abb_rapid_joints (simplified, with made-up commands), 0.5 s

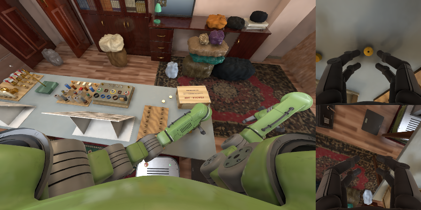R joints 54 5 50 63 75 -164 -84, 352 -572 137, 0 0 -100, -26 97 0, 38, tips 18 -27 146, 18 27 147, -18 27 147, -18 -27 146. L joints -57 20 19 65 133 130 130, 355 -219 30, 0 0 -100, -51 86 0, 38, tips 18 27 147, 18 -27 147, -18 -27 147, -18 27 147. Torso joints 721. Base. Camera 101 -2 757, 52 1 -85, 2 -100 0
T_ROB_R: MoveAbsJ [54.0,5.3,49.9,63.1,74.9,-164.4,-84.1], v10, fine, tool0;
T_ROB_R: g_MoveTo 38.4;
T_ROB_R: Set_thumb [18.2,-27.2,146.3];
T_ROB_R: Set_index [18.4,27.2,147.0];
T_ROB_R: Set_middle [-18.4,27.0,146.7];
T_ROB_R: Set_ring [-18.4,-26.9,146.4];
T_ROB_L: MoveAbsJ [-56.6,20.0,19.0,64.6,133.0,129.9,130.0], v10, fine, tool0;
T_ROB_L: g_MoveTo 37.7;
T_ROB_L: Set_thumb [18.4,27.1,146.8];
T_ROB_L: Set_index [18.4,-26.6,146.8];
T_ROB_L: Set_middle [-18.4,-26.6,146.8];
T_ROB_L: Set_ring [-18.4,26.6,146.8];
Set_torso [721.5];
Set_base [0.0,0.0,0.0];

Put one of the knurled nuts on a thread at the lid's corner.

T_ROB_R: MoveAbsJ [54.0,5.5,49.6,63.0,74.8,-164.3,-84.1], v10, fine, tool0;
T_ROB_R: g_MoveTo 38.3;
T_ROB_R: Set_ring [-18.4,-27.0,146.4];
T_ROB_L: MoveAbsJ [-56.6,20.9,16.3,63.5,135.8,125.5,133.3], v40, fine, tool0;
T_ROB_L: g_MoveTo 38.4;
T_ROB_L: Set_index [18.4,-26.9,146.8];
T_ROB_L: Set_middle [-18.4,-26.9,146.8];
T_ROB_L: Set_ring [-18.4,26.9,146.9];
